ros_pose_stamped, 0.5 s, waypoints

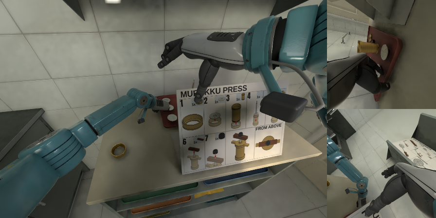R 425 -97 330, 49 21 -85, 63 58 51, 96, tips 15 -12 123, 21 106 124, 4 106 125. L 678 -86 24, 57 1 -82, -2 100 0, 15, tips 15 -25 124, 15 -68 125, 6 -43 74. Base. Head -10 40. Camera 183 -15 456, 75 -13 -64, -17 -98 0
right_pose: {position: {x: 0.4246, y: -0.0971, z: 0.3303}, orientation: {x: 0.408, y: 0.871, z: 0.206, w: 0.184}}
right_gripper: {position: 0.0960}
right_thumb: {thumb_x: 0.0150, thumb_y: -0.0120, thumb_z: 0.1231}
right_index: {index_x: 0.0212, index_y: 0.1057, index_z: 0.1242}
right_middle: {middle_x: 0.0040, middle_y: 0.1064, middle_z: 0.1253}
left_pose: {position: {x: 0.6776, y: -0.0857, z: 0.0236}, orientation: {x: -0.008, y: 0.954, z: 0.001, w: 0.300}}
left_gripper: {position: 0.0153}
left_thumb: {thumb_x: 0.0151, thumb_y: -0.0255, thumb_z: 0.1243}
left_index: {index_x: 0.0152, index_y: -0.0680, index_z: 0.1253}
left_middle: {middle_x: 0.0062, middle_y: -0.0435, middle_z: 0.0744}
base: {forward: 0.0000, left: 0.0000, turn_left: 0.000}
head: {pan: -0.175, tilt: 0.699}

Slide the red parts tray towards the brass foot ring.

right_index: {index_x: 0.0212, index_y: 0.1056, index_z: 0.1243}
right_middle: {middle_x: 0.0040, middle_y: 0.1063, middle_z: 0.1253}
left_pose: {position: {x: 0.6777, y: -0.0858, z: 0.0182}, orientation: {x: -0.008, y: 0.954, z: 0.001, w: 0.301}}
left_gripper: {position: 0.0088}
left_thumb: {thumb_x: 0.0151, thumb_y: -0.0305, thumb_z: 0.1243}
left_index: {index_x: 0.0152, index_y: -0.0640, index_z: 0.1252}
left_middle: {middle_x: 0.0054, middle_y: -0.0434, middle_z: 0.0743}
